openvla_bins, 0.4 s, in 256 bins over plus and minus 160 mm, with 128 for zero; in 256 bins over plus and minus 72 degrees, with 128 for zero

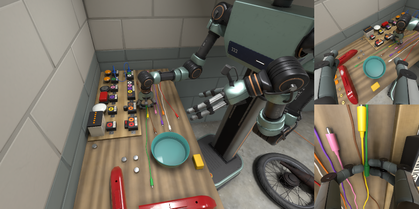R -70 20 1027, -3 67 74, -99 7 -10, 9, tips 0 -14 129, 12 12 131, -12 13 130. L 136 -4 521, -78 29 56, 42 -43 80, 126, tips 0 75 145, 12 -74 147, -12 -74 147. Base. Camera 710, 2 -74 -67

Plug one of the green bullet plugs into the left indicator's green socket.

128 128 128 128 128 128 17 128 124 128 128 126 128 128 127 128 128 128 128 128 128 128 255 128 128 128 128 128 128 128 128 128 128 128 128
